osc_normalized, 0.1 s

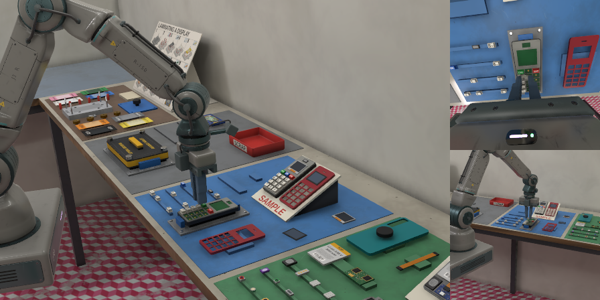R 514 -87 58, -1 0 -100, 30 -96 0, 13. Base. Camera 404 -1283 631, 13 92 -36, 98 -17 -7

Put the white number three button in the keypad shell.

[0.006, -0.047, -0.017, 0.000, 0.000, 0.000, 0.80, 0.000, 0.000, 0.000]
